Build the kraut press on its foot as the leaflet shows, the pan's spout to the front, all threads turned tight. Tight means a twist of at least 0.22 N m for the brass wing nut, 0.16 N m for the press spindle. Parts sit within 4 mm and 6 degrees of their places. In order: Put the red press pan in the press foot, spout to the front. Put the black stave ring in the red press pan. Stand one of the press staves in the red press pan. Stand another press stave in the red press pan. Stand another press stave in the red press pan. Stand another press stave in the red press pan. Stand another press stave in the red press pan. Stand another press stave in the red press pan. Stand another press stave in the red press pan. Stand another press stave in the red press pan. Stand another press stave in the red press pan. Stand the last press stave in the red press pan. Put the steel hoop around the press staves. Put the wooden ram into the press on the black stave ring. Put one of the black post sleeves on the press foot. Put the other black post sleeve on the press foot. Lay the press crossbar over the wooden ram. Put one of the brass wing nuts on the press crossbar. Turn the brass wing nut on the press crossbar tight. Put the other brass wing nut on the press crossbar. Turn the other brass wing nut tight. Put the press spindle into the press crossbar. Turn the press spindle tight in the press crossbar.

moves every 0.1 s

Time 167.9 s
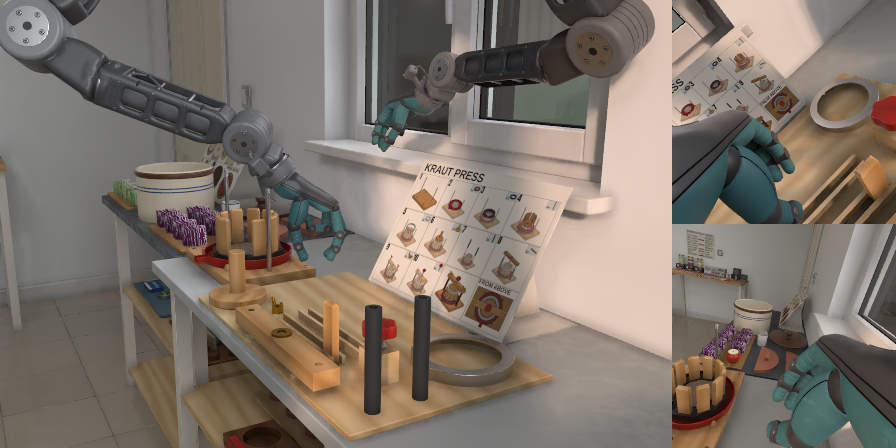C513 R525540612455589506471480593020t515529624i523564625m506564626r490540566e603490512 L493576515501600499405501469028t515475624i524431625m507432625r490460566e386489514

L516512451501483501500
L514510457501485500500
L510510468501489500500
L506511482501494500500
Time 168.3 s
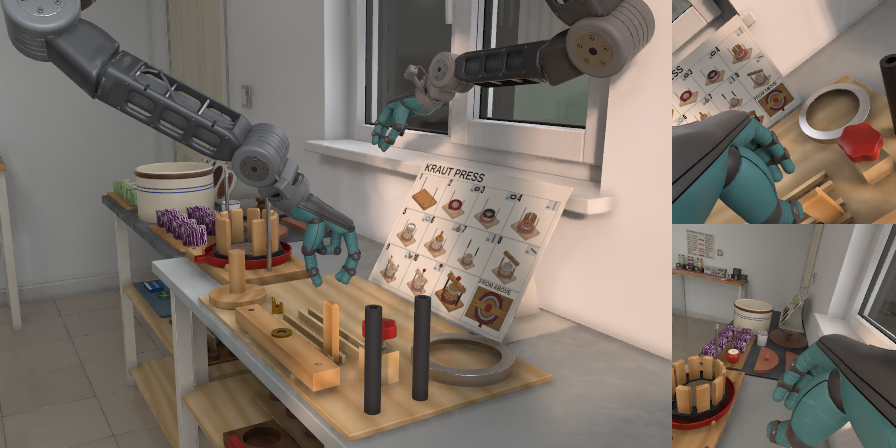C513 R525540612455589506471480593020t515529624i523564625m506564626r490540566e603490512 L499581498501600499413500451028t515475624i524431625m507432625r490460566e399484490

L503511493
hold
L500502500500500500500
hold
L500500500
L500501500
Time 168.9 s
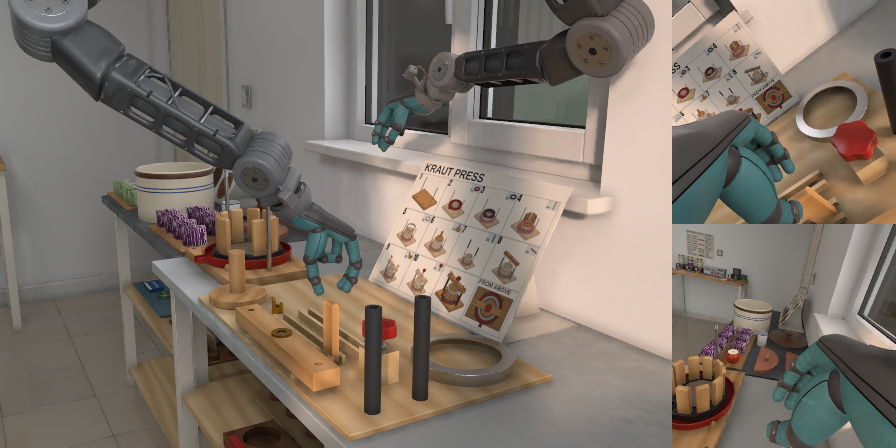C513 R525540612455589506471480593020t515529624i523564625m506564626r490540566e603490512 L499583498500600500413500450028t515475624i524431625m507432625r490460566e402484488

L499505500
L498511500
L499517501
L499519501t500495500i500505500m500505500
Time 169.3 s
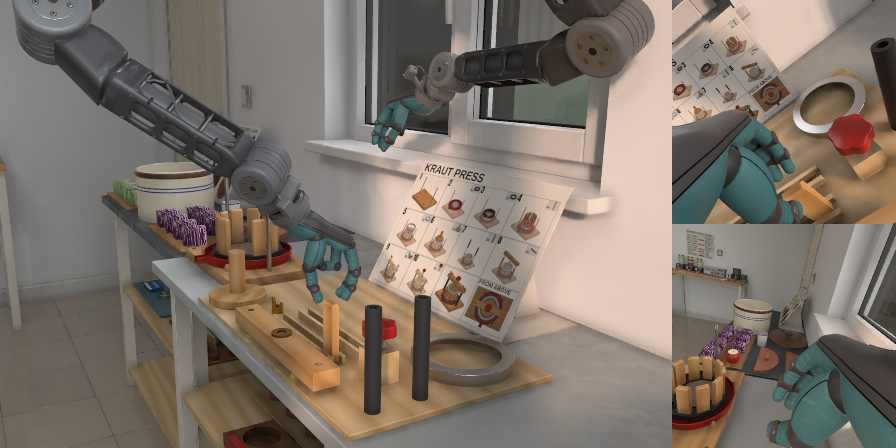C513 R525540612455589506471480593020t515529624i523564625m506564626r490540566e603490512 L498588497500600500413500450028t515475624i524431625m507432625r490460566e404486489

L500515501
L499509500t500495500i500505500m500505500
L500504500t500496500i500505500m500505500
Lt500496500i500505500m500505500
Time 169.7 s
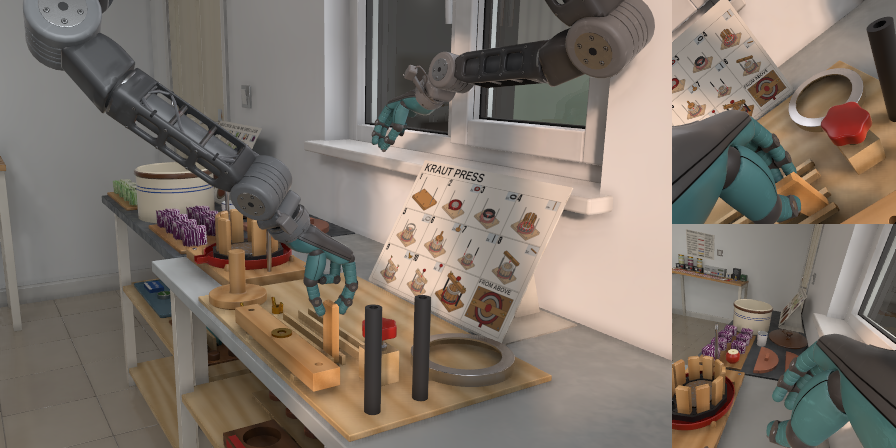C513 R525540612455589506471480593020t515529624i523564625m506564626r490540566e603490512 L498592498500600500413500450016t515469624i524438625m507438625r490460566e406487490

Lt500496500i500505500m500505500
Lt500496500i500506500m500505500
Lt500500499i500506500m500505500
Lt500496499i499502499m500501499
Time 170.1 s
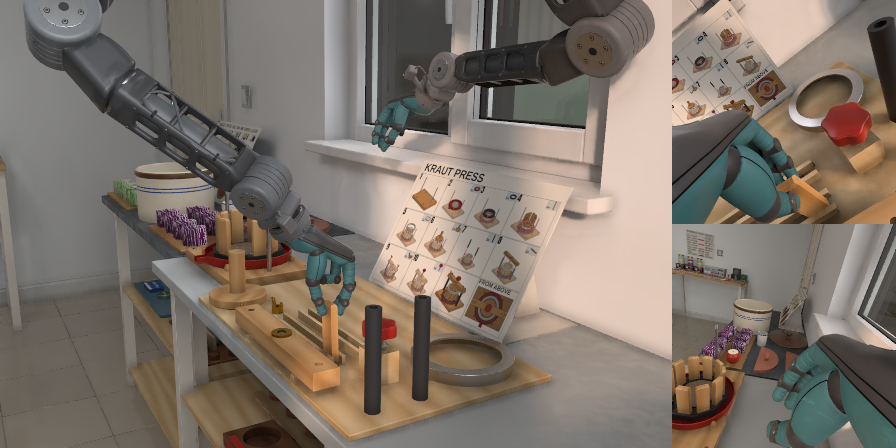C513 R525540612455589506471480593020t515529624i523564625m506564626r490540566e603490512 L498592498500600500413500450009t515467625i524443626m507443626r490460566e406487490

Lt501489497i499502498m499502498r500500498
Lt502483495i498504498m499504498r500500497
Li499506498m499506497r500500497
Li498508498m500507497r500500497
